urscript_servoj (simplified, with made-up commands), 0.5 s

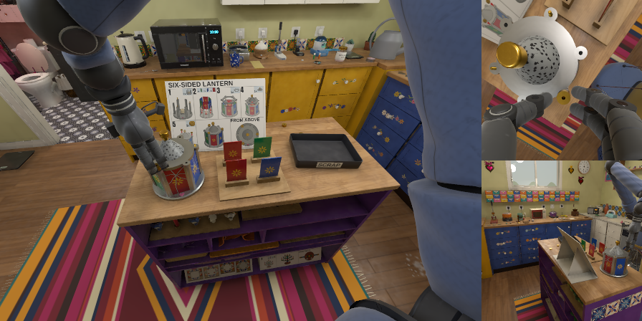R joints 137 1 -115 115 -54 29 -4, 575 159 183, 11 -5 -99, -88 -46 -8, 28, tips 0 -26 177, 15 25 178, -15 24 178. Torso joints 573. Camera 137 -17 554, 72 -13 -68, -18 -98 0
servoj([2.3984, 0.0134, -2.0019, 2.0085, -0.9440, 0.4976, -0.0683])
rq_move(207)
set_thumb([0.000, -0.026, 0.177])
set_index([0.015, 0.025, 0.178])
set_middle([-0.015, 0.024, 0.178])
set_torso([0.573])

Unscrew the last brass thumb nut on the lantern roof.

servoj([2.3205, 0.0491, -1.9238, 2.0021, -1.0591, 0.4690, 0.8766])
rq_move(208)
set_middle([-0.015, 0.025, 0.178])
